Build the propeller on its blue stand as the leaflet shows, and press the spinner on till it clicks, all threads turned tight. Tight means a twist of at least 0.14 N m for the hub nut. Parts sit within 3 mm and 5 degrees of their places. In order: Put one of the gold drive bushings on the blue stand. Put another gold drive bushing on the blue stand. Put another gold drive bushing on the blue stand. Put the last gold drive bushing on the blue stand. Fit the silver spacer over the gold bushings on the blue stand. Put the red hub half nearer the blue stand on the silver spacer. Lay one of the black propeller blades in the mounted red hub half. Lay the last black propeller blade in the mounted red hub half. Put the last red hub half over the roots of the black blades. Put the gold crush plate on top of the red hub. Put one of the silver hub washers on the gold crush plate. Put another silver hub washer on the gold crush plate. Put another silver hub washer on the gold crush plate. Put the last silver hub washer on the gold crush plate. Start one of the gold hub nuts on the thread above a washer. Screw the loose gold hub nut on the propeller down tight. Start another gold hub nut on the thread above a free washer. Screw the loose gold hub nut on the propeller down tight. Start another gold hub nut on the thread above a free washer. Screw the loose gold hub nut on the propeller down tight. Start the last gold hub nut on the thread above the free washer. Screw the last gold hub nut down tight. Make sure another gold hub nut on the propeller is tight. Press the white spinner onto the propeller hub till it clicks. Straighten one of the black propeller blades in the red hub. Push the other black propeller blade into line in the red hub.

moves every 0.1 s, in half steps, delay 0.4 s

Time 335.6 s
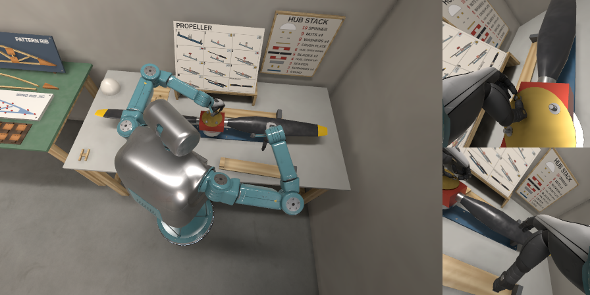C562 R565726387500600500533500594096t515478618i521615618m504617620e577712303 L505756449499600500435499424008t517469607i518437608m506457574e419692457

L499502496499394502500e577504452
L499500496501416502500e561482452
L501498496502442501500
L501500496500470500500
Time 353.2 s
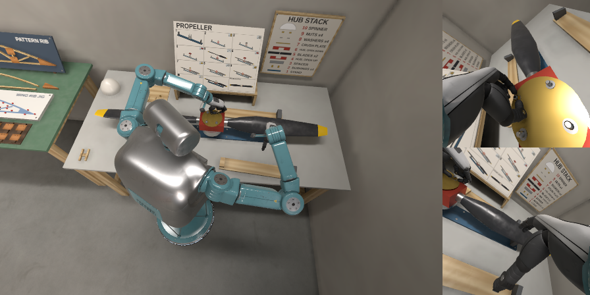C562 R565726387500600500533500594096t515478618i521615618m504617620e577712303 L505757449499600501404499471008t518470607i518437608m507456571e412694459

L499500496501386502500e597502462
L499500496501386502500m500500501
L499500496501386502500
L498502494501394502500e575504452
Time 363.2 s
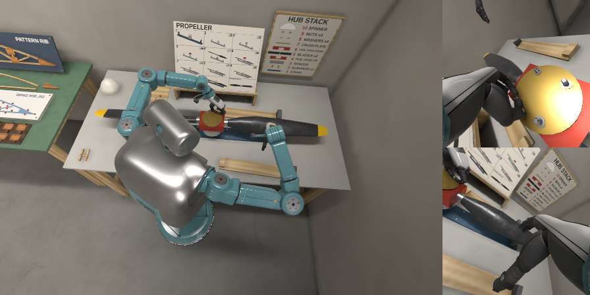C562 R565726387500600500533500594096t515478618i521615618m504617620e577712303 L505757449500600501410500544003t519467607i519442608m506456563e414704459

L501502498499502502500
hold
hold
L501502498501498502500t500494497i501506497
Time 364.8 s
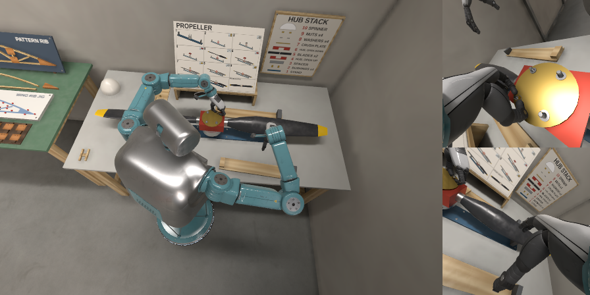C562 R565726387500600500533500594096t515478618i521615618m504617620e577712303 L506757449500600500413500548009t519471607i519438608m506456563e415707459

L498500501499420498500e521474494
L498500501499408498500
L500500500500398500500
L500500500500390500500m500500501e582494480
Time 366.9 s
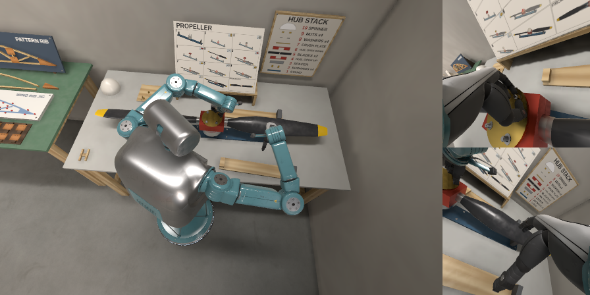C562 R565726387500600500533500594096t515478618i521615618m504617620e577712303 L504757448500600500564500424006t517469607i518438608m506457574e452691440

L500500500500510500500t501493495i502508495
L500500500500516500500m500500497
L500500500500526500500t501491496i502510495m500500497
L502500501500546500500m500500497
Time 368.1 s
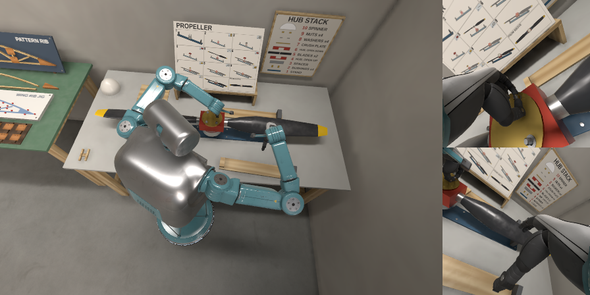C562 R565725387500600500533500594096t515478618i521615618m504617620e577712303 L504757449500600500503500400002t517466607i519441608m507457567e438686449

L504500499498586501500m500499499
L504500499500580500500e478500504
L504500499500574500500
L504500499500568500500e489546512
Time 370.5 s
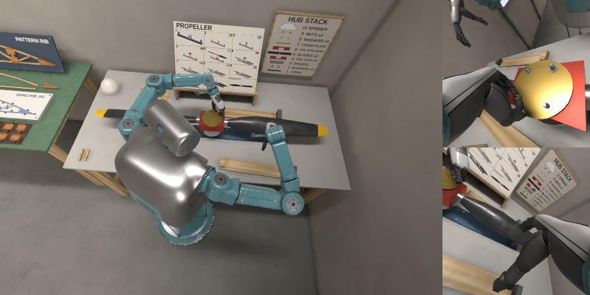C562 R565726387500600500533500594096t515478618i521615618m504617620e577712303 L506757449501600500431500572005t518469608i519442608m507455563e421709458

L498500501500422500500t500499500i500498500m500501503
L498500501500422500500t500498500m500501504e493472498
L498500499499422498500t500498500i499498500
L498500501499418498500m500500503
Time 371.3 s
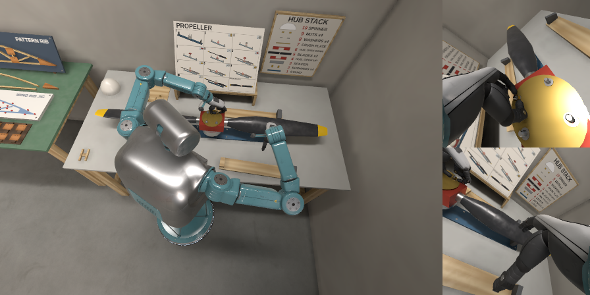C562 R565726387500600500533500594096t515478618i521615618m504617620e577712303 L505757449499600501401499486009t518471607i519438608m507456566e411696459

L499500498502386499500m500501503
L499500496501386502500m500501504e592508460
L498502494499388502500m500500504e591492449
L498502494499392502500m500500503e582480446
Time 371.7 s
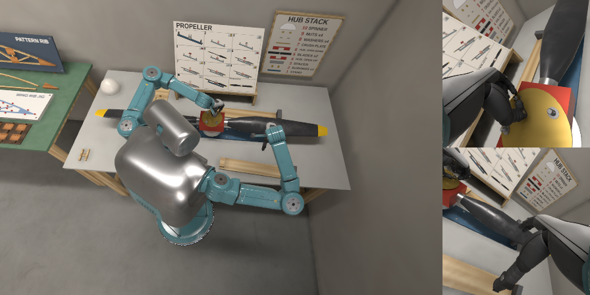C562 R565726387500600500533500594096t515478618i521615618m504617620e577712303 L505757449500600499442499419008t518470607i518437607m507456568e423696457

L499498496501412502500e563478452
L499498498501438502500e543480462
L499498498500468500500
L499500498500490500500m500500501
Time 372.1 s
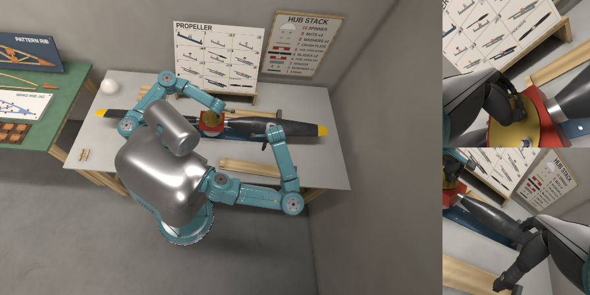C562 R565726387500600500533500594096t515478618i521615618m504617620e577712303 L504757449501600499511499401008t518469607i518437607m507457571e442696448

hold
hold
L500502500t499497499i500503500
Lt499495499i500505500
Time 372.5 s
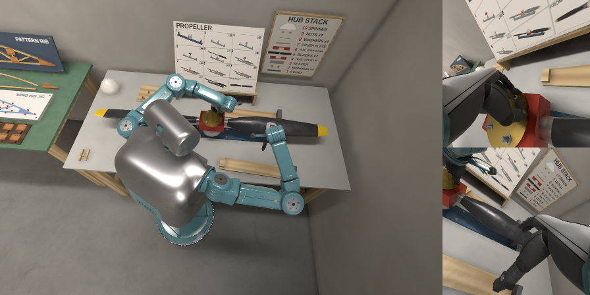C562 R565726387500600500533500594096t515478618i521615618m504617620e577712303 L504757448500600500564500423008t518469607i518437607m507457573e452692441

L500502500500502500500
Lt500497500i500505500
L501500502500504500500t501499499i501503499
L501500502500506500500t502491495i502509495m500500497
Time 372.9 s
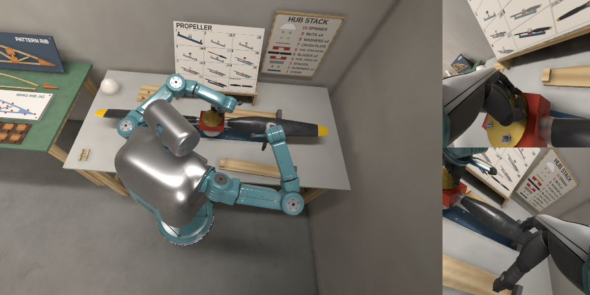C562 R565726387500600500533500594096t515478618i521615618m504617620e577712303 L504757448500600500565500424006t518468606i518438608m507457574e452692441

L500500500500506500500t502484490i503515490
L500500500500512500500t502482489i503517489m500500497
L501500502500530500500t502480488i503518488m500500497
L501500504500544500500m500500497e479480513
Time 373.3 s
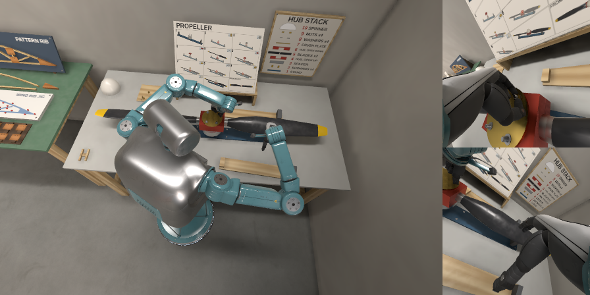C562 R565726387500600500533500594096t515478618i521615618m504617620e577712303 L504757448500600500563500422003t517467606i518441608m507457574e452692441

L501500502500532500500i503519488m500500497
Lm500500497
hold
Lm500500497
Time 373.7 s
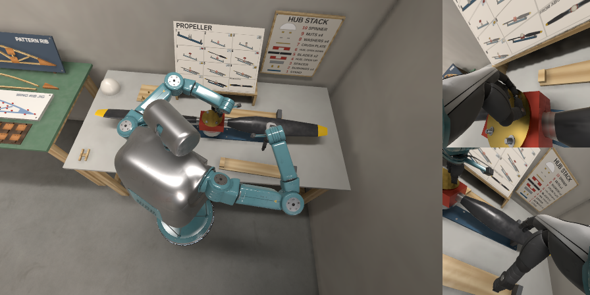C562 R565726387500600500533500594096t515478618i521615618m504617620e577712303 L504757448500600500553500415002t518466606i519441608m507457570e450691442

L500502500500508500500
L501502502500548500500
L499502504500582500500m500499498
L499502502500562500500
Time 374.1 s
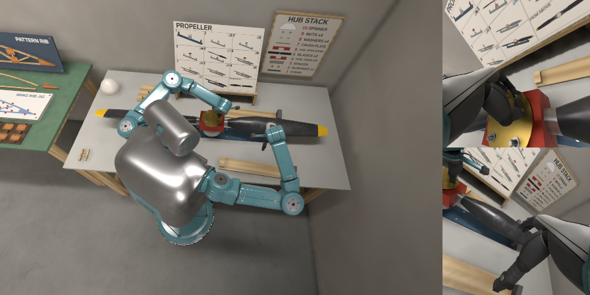C562 R565726387500600500533500594096t515478618i521615618m504617620e577712303 L504757448500600500541500409002t518466607i518441608m507457566e447689443

L501502502501524502500
hold
hold
L502502501498528501500
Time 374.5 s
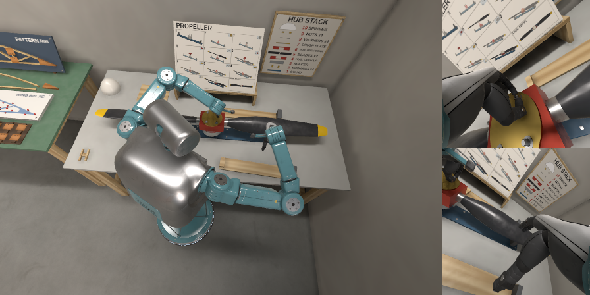C562 R565725387500600500533500594096t515478618i521615618m504617620e577712303 L504757448500600500505500400003t520466607i518441608m507456564e441687447

L503502503498550501500e462492518
L502502501500538500500
hold
L502502501500504500500
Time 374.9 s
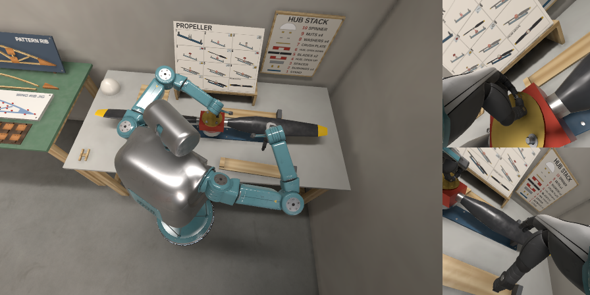C562 R565726387500600500533500594096t515478618i521615618m504617620e577712303 L504757449499600501501501400003t520466607i518441608m507456563e439687448

hold
hold
L502502501498526501500
L504502501498548501500
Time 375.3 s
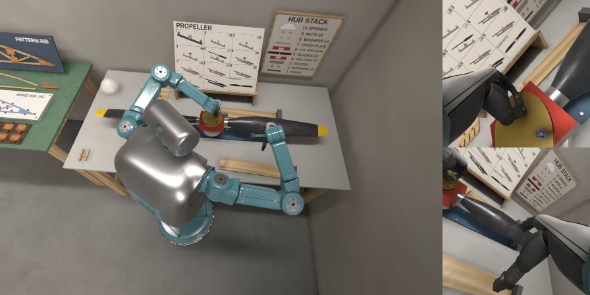C562 R565726387500600500533500594096t515478618i521615618m504617620e577712303 L504757449499600501476501403003t520466607i518441609m507456563e434685450

L502500501499538498500
hold
hold
Lt497481488i504519487m500499499
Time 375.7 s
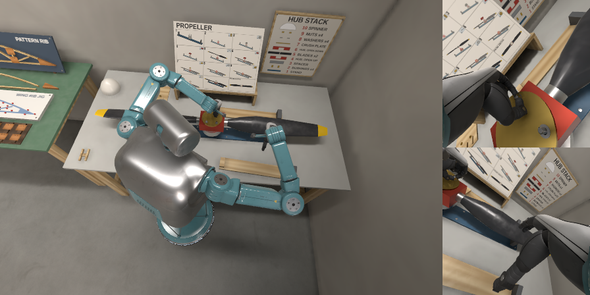C562 R565726387500600500533500594096t515478618i521615618m504617620e577712303 L504757449499600500464500407002t520466607i518441608m507456563e432685451

L502502501500508500500e498492499
L502502501500546500500
L503502503501580502500
L501502504500562500500
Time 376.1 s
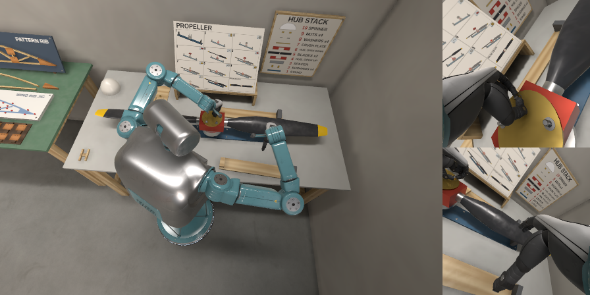C562 R565726387500600500533500594096t515478618i521615618m504617620e577712303 L504757449500600500453500412002t521466607i518441609m507456563e428686453

L501502504500526500500
hold
hold
L501502502500498500500t498485491i503515490
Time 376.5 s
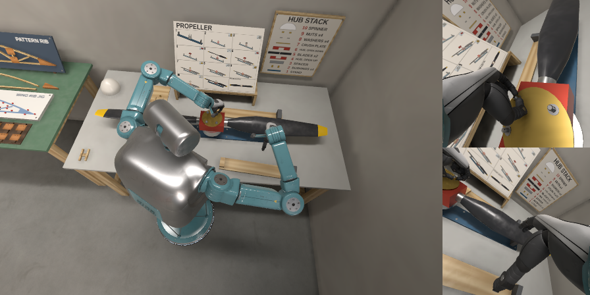C562 R565726387500600500533500594096t515478618i521615618m504617620e577712303 L505757449500600501425500434003t521466607i518441609m507455562e421686455

L501502502498496501500t499495497i501506497
L501502502498494501500t500501500i500499500
L501502502500490500500t500502500
L501502502500484500500t500502500i500497500
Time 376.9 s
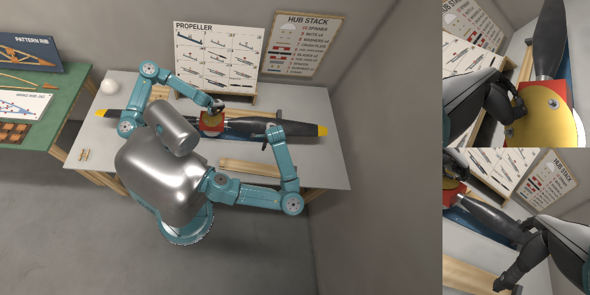C562 R565726387500600500533500594096t515478618i521615618m504617620e577712303 L505757449500600501421500438003t521466607i518441609m507455562e419686456

L500500500500476500500t500503501i499496500e520490492
L499500498500456500500t500503501i499496501
L499500498500438500500t500502500i499497501
L499502498500438500500t498499499i500498500m500501505
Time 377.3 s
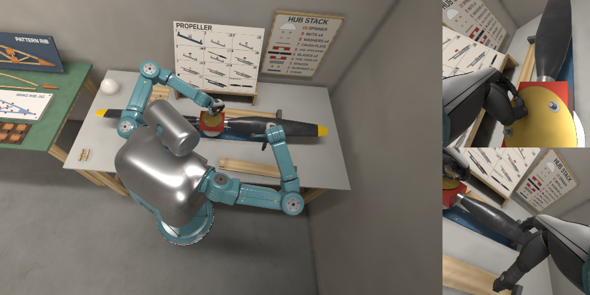C562 R565726387500600500533500594096t515478618i521615618m504617620e577712303 L505757449500600500425500433005t521468607i518441608m507455562e420687456

L500502500500448500500
L498502499501460502500m500501504e535498485
L498500499501472502500i500499500
L500500500501486502500
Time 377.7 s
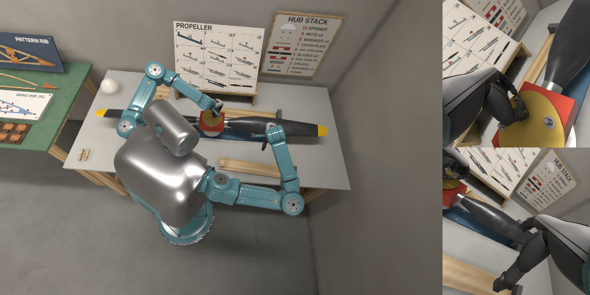C562 R565726387500600500533500594096t515478618i521615618m504617620e577711302 L505757449500600500453500411010t521471607i518437609m507455562e427685453

L500500500500496500500
hold
hold
Lt498498500i500503500m500500507
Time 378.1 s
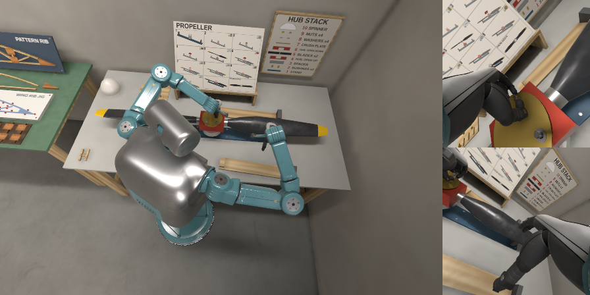C562 R566726387500600500533500594096t515478618i521615618m504617620e577713303 L504757449499600500479500402008t519469607i518436608m507456567e434686450

Lt498495500i500505500
Li501505500
L500500500500502500500t500502500i501505500
Lt500502499i500501499
L499502502500504500500t501494496i501507496m500500499
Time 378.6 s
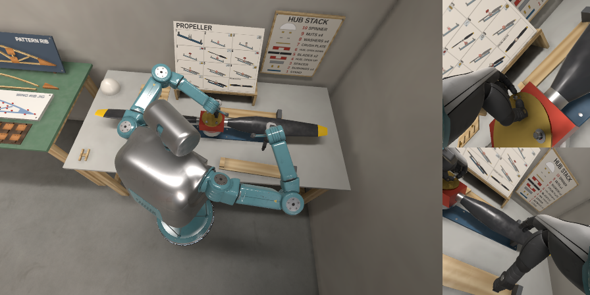C562 R565726387500600500533500594096t515478618i521615618m504617620e577712303 L504757449500600500479500402008t519469607i518436608m507456567e435686450

L500502500500508500500t501486493i502513492m500500497
L500500500500510500500t502481490i504517489
L500500500500512500500t501485492i503514491m500500497
L500500500500512500500t500490495i502511494m500500497
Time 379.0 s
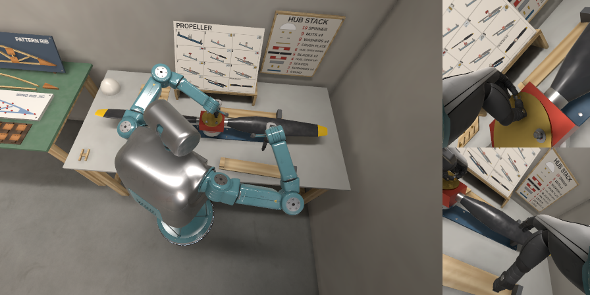C562 R565726387500600500533500594096t515478618i521615618m504617620e577712303 L504757449500600500478500402005t518468607i518441608m507456574e434686450

L500500500500508500500t500493496i502508495m500500497
Lm500500497
Lm500500497
hold
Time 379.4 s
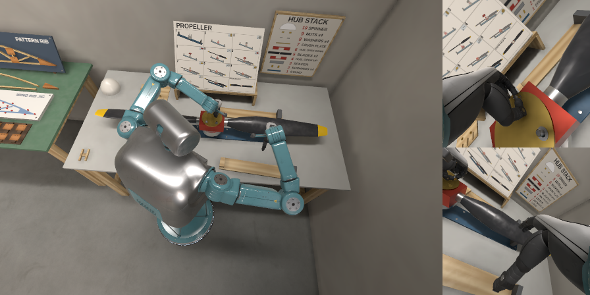C562 R565726387500600500533500594096t515478618i521615618m504617620e577712303 L504757449499600500473500404003t518467606i518441608m507456571e433686451

L500500500500506500500t499492496i501510495m500500497
L499500498500528500500
L497500497500546500500e460496514
L497500497499536498500t500492497m500499498
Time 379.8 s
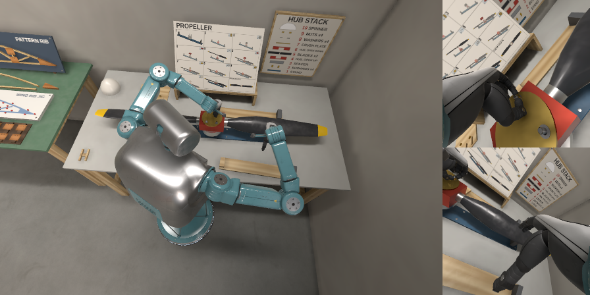C562 R565726387500600500533500594096t515478618i521615618m504617620e577712303 L504757449499600500468500405003t519466606i519441608m507456567e432686451

Lt500491496i502512493
Lt501490495i503514491
Lt501488494i504516490
L499502496500504500500t501485492i504518488
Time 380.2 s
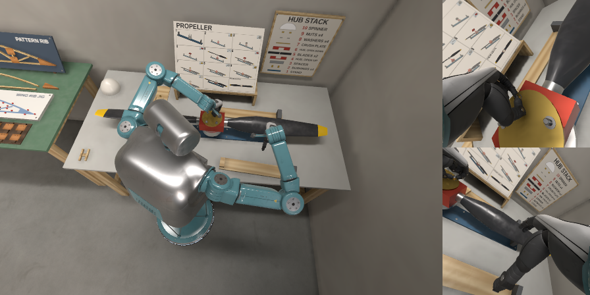C562 R565726387500600500533500594096t515478618i521615618m504617620e577712303 L504757449500600500449500414002t518465605i518441608m507456564e427686453

L501502498501526502500t501484491i504520486
L501502498499546502500
L501502498498536501500
L501502496499516498500
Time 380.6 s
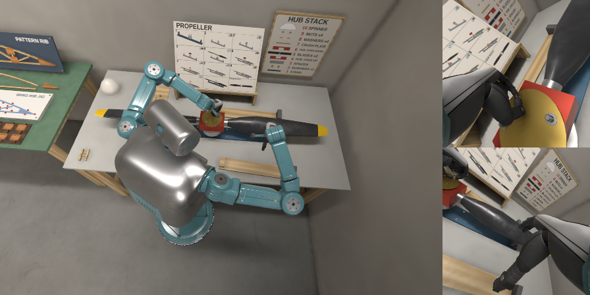C562 R565726387500600500533500594096t515478618i521615618m504617620e577712303 L504757449500600501446501416002t518465605i518441608m507455563e425685454

hold
L501502496
L501502496498504501500e501492498
L503502495498520501500
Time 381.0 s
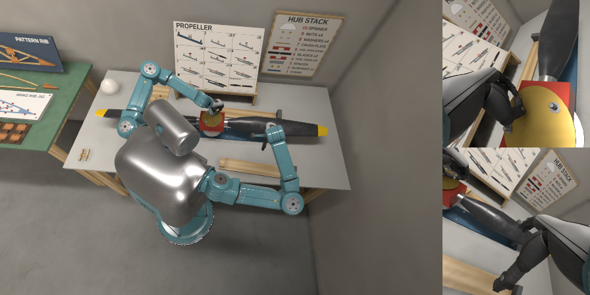C562 R565726387500600500533500594096t515478618i521615618m504617620e577712303 L504757449500600500428500431002t519465605i519441608m507455563e420686455

L503502495500534500500
L502502493500528500500
hold
hold
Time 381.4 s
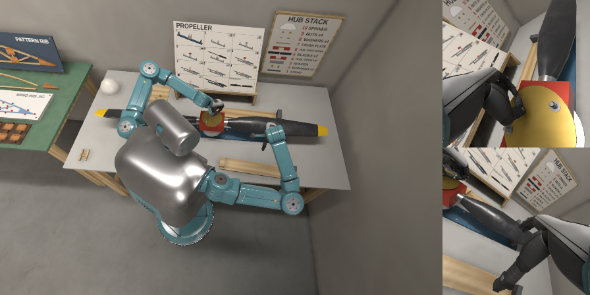C562 R565726387500600500533500594096t515478618i521615618m504617620e577712303 L504757449500600500426500433002t519465606i519441609m507455563e419686455

hold
L503502497498498501500t500492496i502511494
L506502498498496501500t501500500i500501500
L506502498500496500500t500501500i499499500
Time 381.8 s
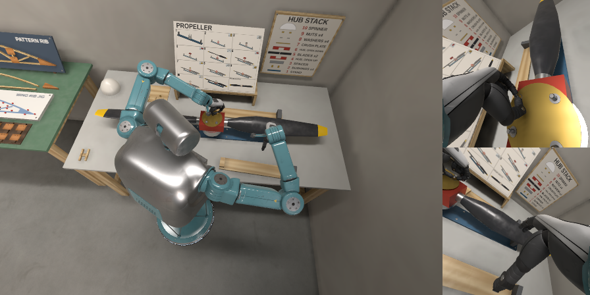C562 R565726387500600500533500594096t515478618i521615618m504617620e577712303 L504757449500600501417501445002t519465606i519441609m507455563e416686456

L504502499500496500500t500502500i499497500
L502502499500496500500i500496500
L500502500501496502500t501503500i500496500
Lt501504500i500496500
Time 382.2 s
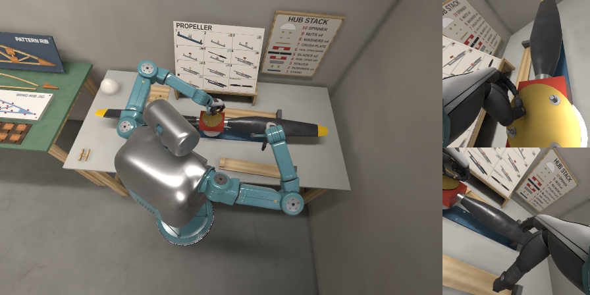C562 R565726387500600500533500594096t515478618i521615618m504617620e577712303 L504757449500600500418500443002t519465606i519441609m507455563e417686456

L501500502500498500500t501504500
Lt500501500
L500500500t500499500
Lm500500501
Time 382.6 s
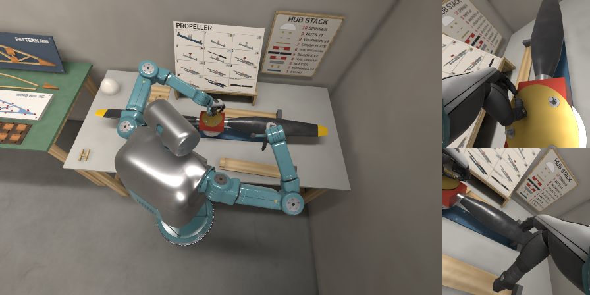C562 R565726387500600500533500594096t515478618i521615618m504617620e577712303 L505757449500600500419500441007t519468606i519437609m507455563e418686456

Lt499500500m500501505
Lt498500500i499501499m499502512
L500500500500498500500t499498500i500503498m499501509
L500500500500496500500t499499500i500502499m500500506
L500500500500494500500i500502499
L500500500500490500500t500497499i500504499m500500498
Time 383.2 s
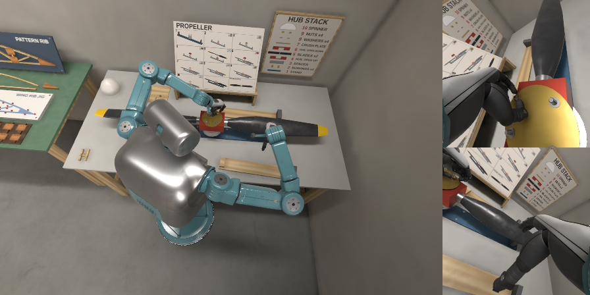C562 R565726387500600500533500594096t515478618i521615618m504617620e577712303 L505757449500600500420500441010t519470606i518435609m507455564e418686456

L500500500500484500500t500500501i500500501m500500501
L500500500500476500500i500499501
L500500500500456500500m500500502e533494490
L500500500500438500500t500501500
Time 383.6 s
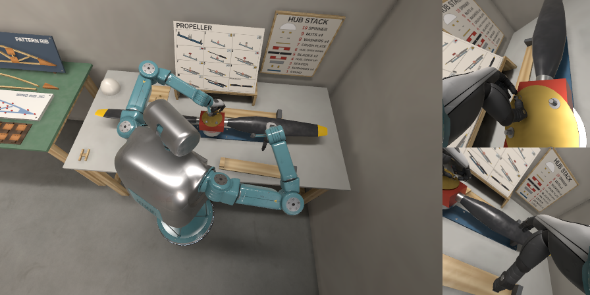C562 R565726387500600500533500594096t515478618i521615618m504617620e577712303 L505757449500600500421500438007t518469606i518437607m506457574e418686456

L499500498500442500500
L499500498500454500500e543496483
L498500501501466502500
L498500501501478502500
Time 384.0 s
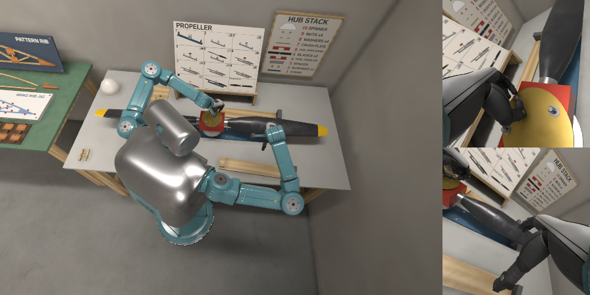C562 R565726387500600500533500594096t515478618i521615618m504617620e577712303 L504757449500600500435500424007t518469607i518437608m506457574e423686455

L499500498500488500500
hold
hold
hold
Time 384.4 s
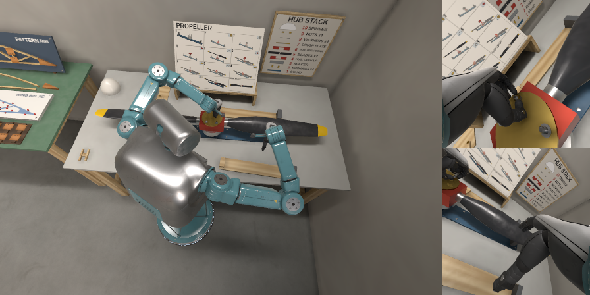C562 R565726387500600500533500594096t515478618i521615618m504617620e577712303 L504757449500600500467500406007t518469606i518437608m506457574e431685452

Lt500495500i500505500
L500500500500502500500
L500500500500504500500i501505500
Lt500502499i500501499
L501500502501504502500t500495496i501507495m500500498
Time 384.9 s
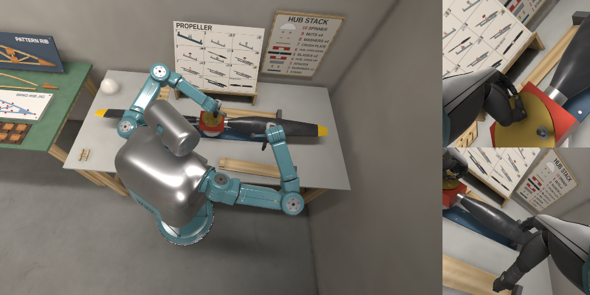C562 R565726387500600500533500594096t515478618i521615618m504617620e577712303 L504757449500600500472500404007t518469606i518437608m506457574e433685451

L500500500500504500500t502487492i503513491m500500497
L500500500500506500500t502481490i504517490m500500497
L500500500500510500500m500500497
L502500499500512500500t502481489i500518489m500500497
